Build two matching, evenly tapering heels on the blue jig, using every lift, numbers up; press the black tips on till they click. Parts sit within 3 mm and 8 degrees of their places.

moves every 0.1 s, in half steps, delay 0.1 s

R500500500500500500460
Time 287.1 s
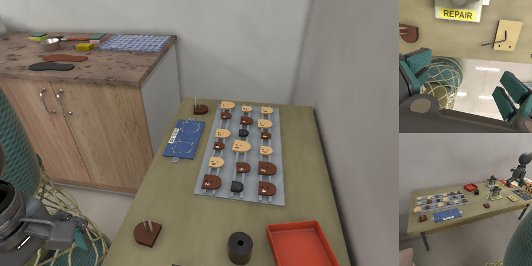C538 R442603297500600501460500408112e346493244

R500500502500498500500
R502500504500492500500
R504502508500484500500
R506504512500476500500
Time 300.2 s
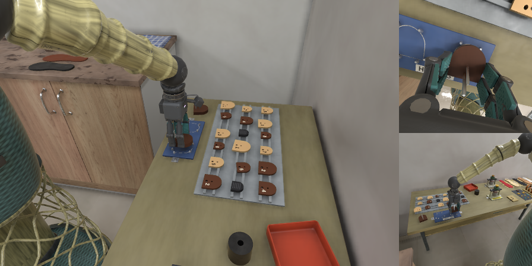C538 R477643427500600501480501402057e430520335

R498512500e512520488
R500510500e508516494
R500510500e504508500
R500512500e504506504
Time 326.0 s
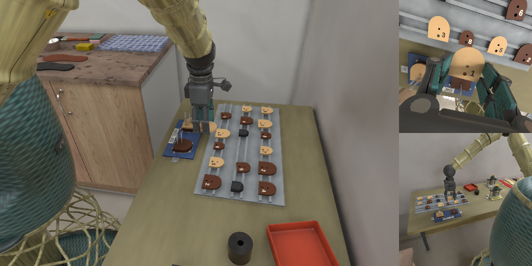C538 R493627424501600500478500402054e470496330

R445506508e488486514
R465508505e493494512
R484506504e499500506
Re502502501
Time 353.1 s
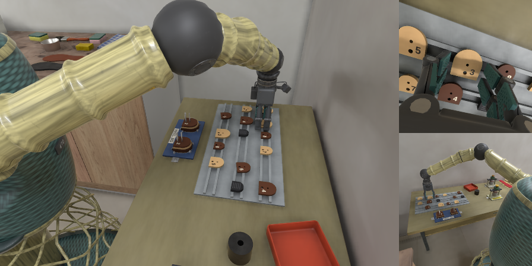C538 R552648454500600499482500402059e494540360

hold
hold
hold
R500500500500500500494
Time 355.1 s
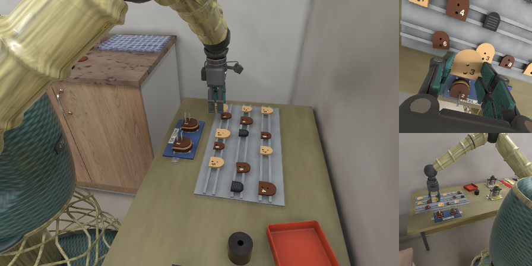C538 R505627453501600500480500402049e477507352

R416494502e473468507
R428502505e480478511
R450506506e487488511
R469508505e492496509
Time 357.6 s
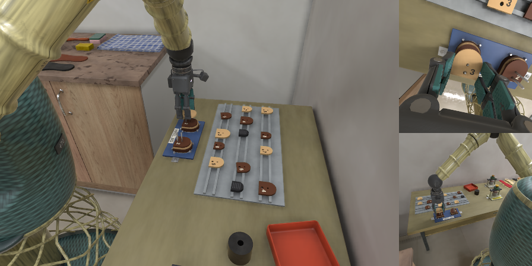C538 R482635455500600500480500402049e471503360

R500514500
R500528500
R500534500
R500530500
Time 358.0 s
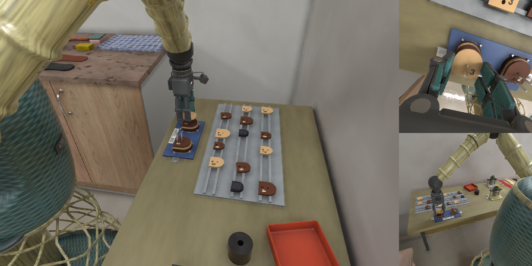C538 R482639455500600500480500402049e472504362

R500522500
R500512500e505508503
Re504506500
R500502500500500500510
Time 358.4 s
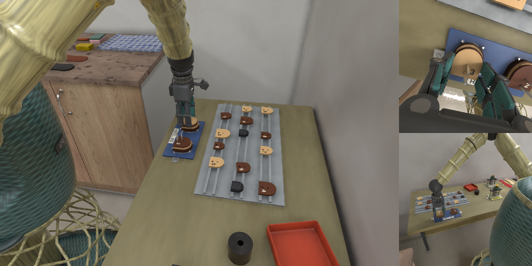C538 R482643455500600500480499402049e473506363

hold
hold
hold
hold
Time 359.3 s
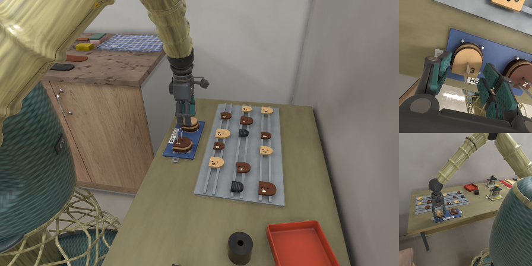C538 R482637455500600500480500402059e472504361

R518442489e496482463
R536458481500498500500e506492462
R559484474e517508462
R574506467e526522462
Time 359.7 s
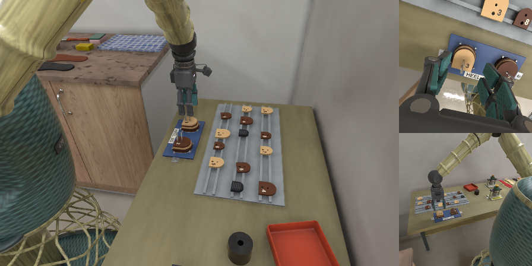C538 R490628451500600500481500402059e473502353

R582520462500498500500e532530465
R581526463e531532469
R566536469e530534480
R551540476e525532489
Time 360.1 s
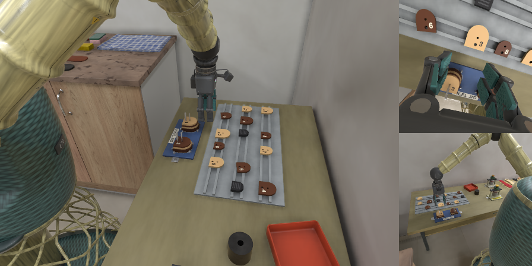C538 R507634444500600500482500402059e480509346

R532536484
R518524492
R508510498
hold
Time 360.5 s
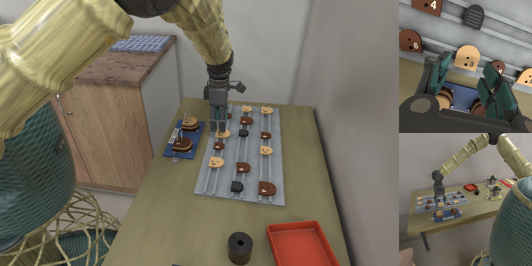C538 R512640441500600500482500402059e483513346

R498500499
hold
R500502500
R500510500
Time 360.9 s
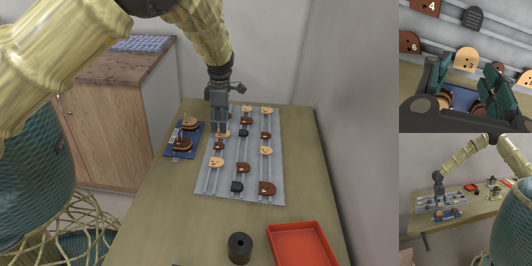C538 R512640441500600500482500402059e483513346

R498520499
R497526501
R499528502
R500524500e510514503
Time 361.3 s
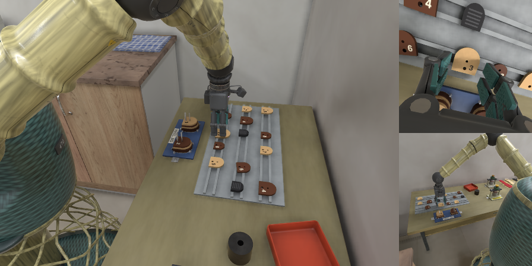C538 R512644441500600500482500402059e484515348

R500518500
R500510500
R500504500500500500486
hold
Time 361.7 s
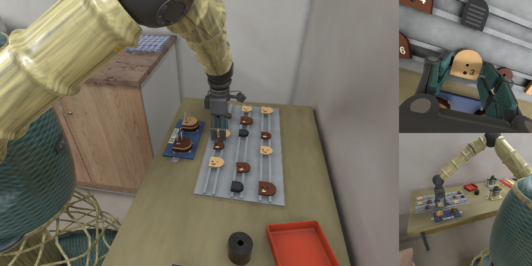C538 R512648441500600500481500402058e485517348

R501498498
hold
R500500500
R500500500500500500494
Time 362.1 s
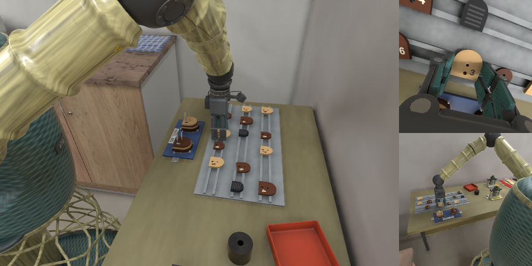C538 R512648441500600500481500402049e485517348

hold
hold
hold
R500488500
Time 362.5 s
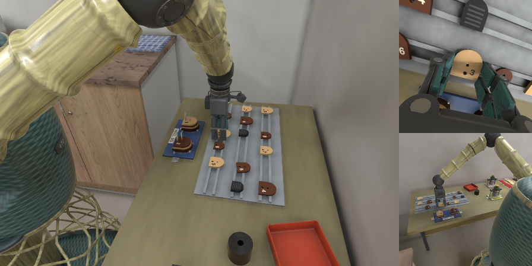C538 R512648441500600500481500402049e485517348

R500474500
R499452502
R496436500e485472478
R486430492e481466468
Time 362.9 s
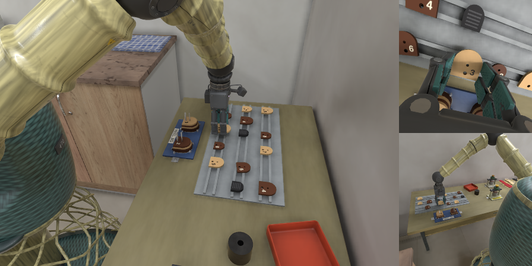C538 R512638441500600500481500402049e482512345

R474436481e473460466
R452452468500502500500e469456462
R433470457e467454458
R426482448500502500500e466454460
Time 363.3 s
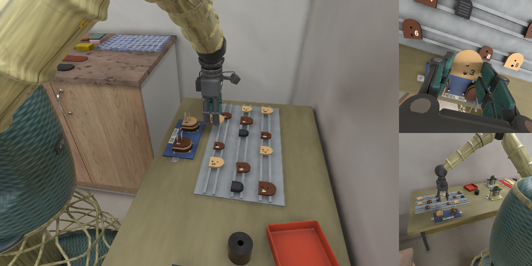C538 R500627433501600500481501402049e475502336

R421490448499502502500e466460462
R425498462499502502500e470468476
R434504478499502502500
R453508494
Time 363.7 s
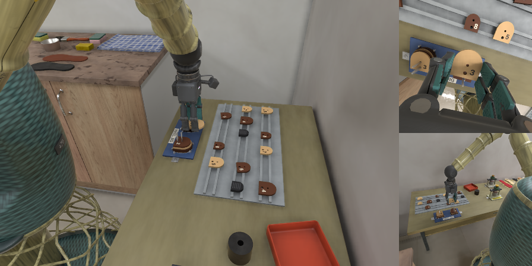C538 R484627425501600500479500402049e468494331

R469508501
R487504502
R496502500
hold
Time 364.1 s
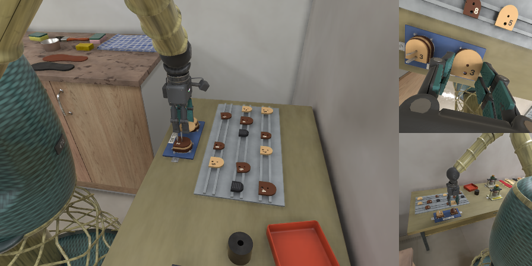C538 R482627425500600500479500402049e467493333

R500500500
R499500502
R494502503
R486504504
R481508505
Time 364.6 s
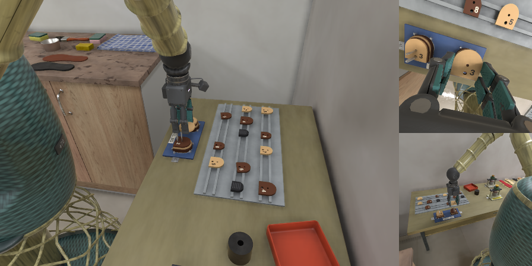C538 R481628426500600500479500402049e466492334

R478510506e501502510
R482512503e504504509
R490514501
R495514501
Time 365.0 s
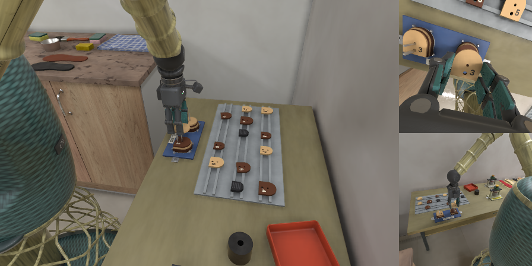C538 R477631426500600500479500402049e466492336

R499512502
R500510500
R500510500
R500510500
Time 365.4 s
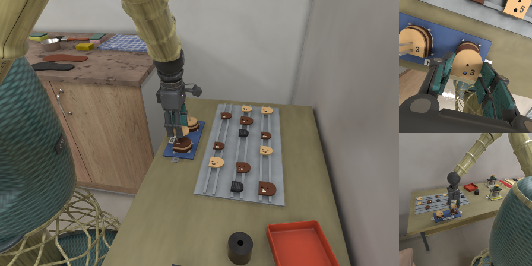C538 R476633427500600500479500402049e467493338

R500510500
hold
R500502500
hold
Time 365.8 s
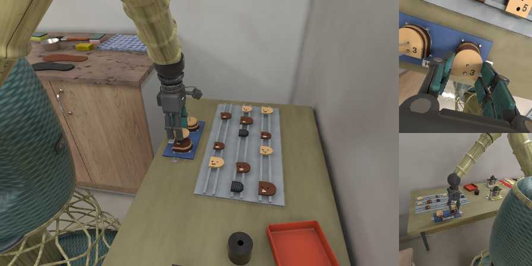C538 R476635427500600500479500402049e467493339

hold
R499514502
R499528502
R500534500e513516517
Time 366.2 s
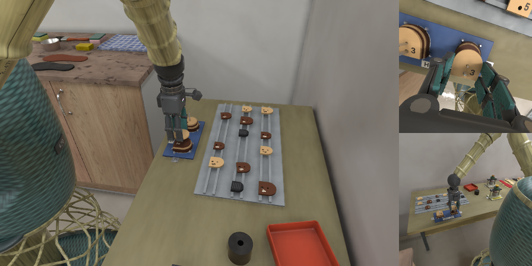C538 R476639427500600500479500402049e468494341

R500532500
R500522500
R499510502
R500504500
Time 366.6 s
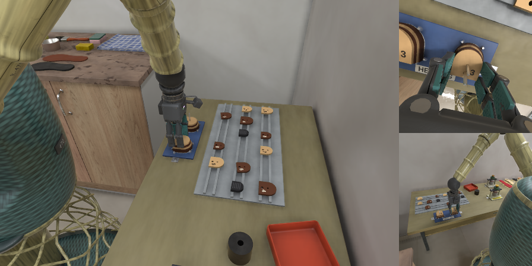C538 R476643427500600500479500402049e470497344

R502504501500498500510
hold
R500502500500500500500
hold
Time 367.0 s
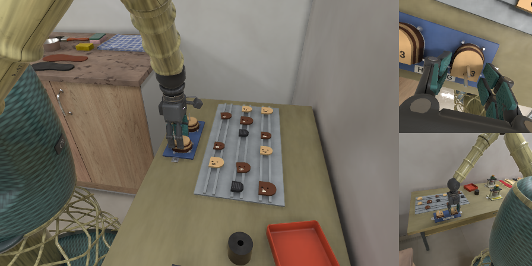C538 R476643427500600500479500402059e470497344

hold
hold
R500486500
R500468500
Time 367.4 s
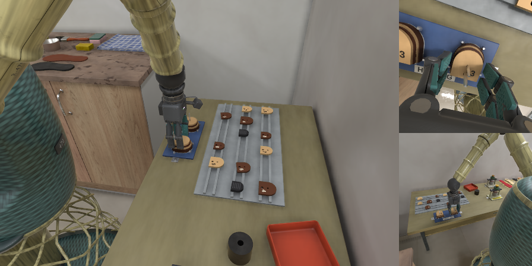C538 R476641427500600500479500402059e470496344

R502446501e488482465
R508432507e487484458
R528444516e497496473
R550466529e513512494
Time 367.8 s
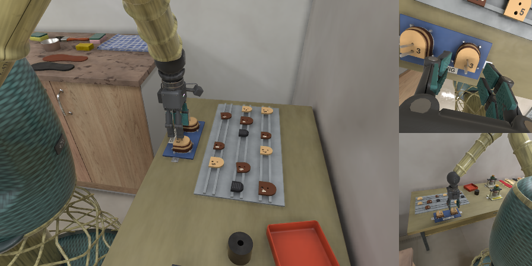C538 R481629429500600500480500402059e467493337

R573490542e529530514
R587508550e539544529
R594514554e541550537
R595514555e539552541
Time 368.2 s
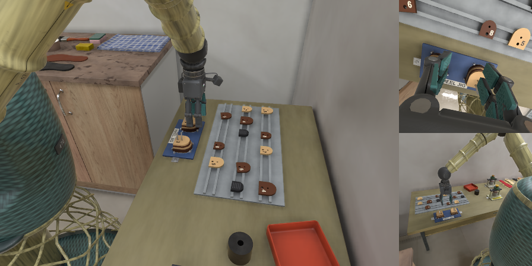C538 R497630439499600500480499402059e475502342

R595514555e536554541
R595516555e533556542
R595516552e531558546
R592518553e530560547
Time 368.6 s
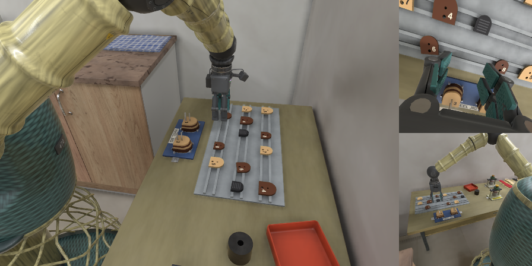C538 R518633450499600499480499402059e483515351

R585524549e528562548
R571530541
R550528529
R531522518
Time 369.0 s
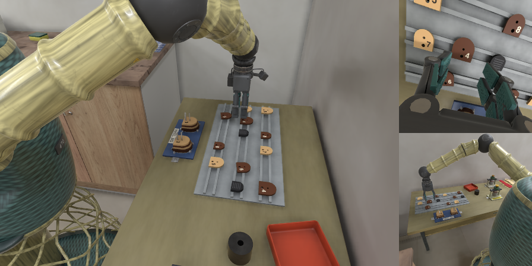C538 R534638459499600500480499402059e488528360

R514512508
hold
hold
hold
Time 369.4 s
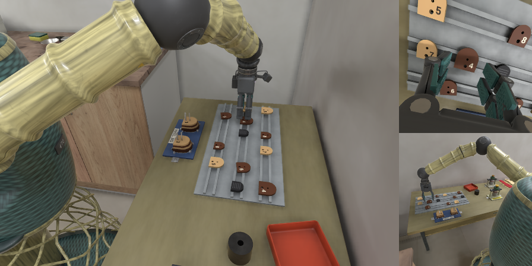C538 R536640460500600500480500402059e489529362

R500510500
R500520500
R500528500
R500528500e508518502
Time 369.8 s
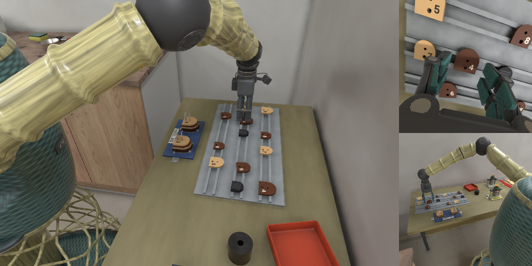C538 R536645460500600500480500402059e489531363

R498524499
R498518499
R500510500
R500504500500500500483
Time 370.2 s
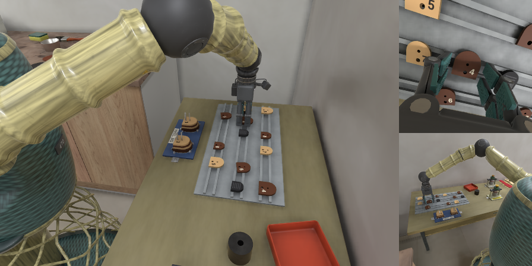C538 R536648460500600500480500402059e490533363

hold
R502498501
hold
R500500500
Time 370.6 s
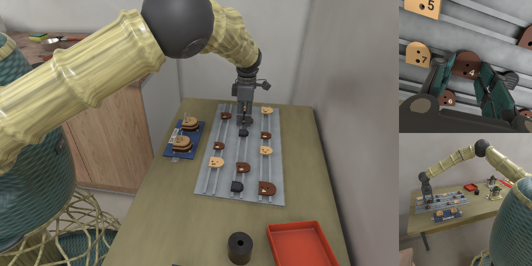C538 R536648460500600500480500402046e490534363

R500500500500500500495
hold
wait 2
R498488499
R498474499
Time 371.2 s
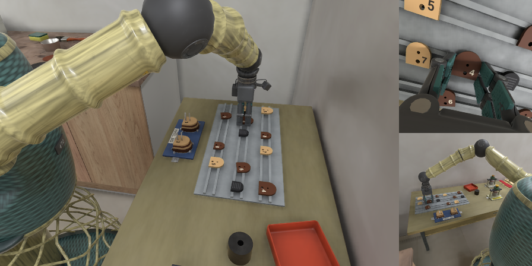C538 R536646460500600500480500402046e490533363

R496454500
R488440498e488468484
R469438494e483456477
R446446490e479448476
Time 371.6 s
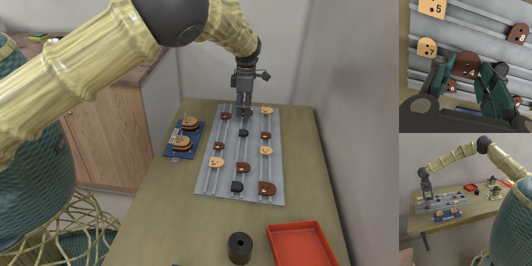C538 R533636460500600500480500402046e487525360

R426462488e473444478
R411476486e472446480
R405482485e470448480
R405482485e469452482
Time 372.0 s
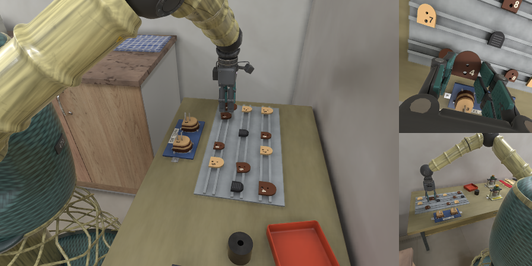C538 R514629456501600500480500402046e481513355

R405484485e469454485
R408486487e469456489
R419492493e474466497
R434500499e479478504
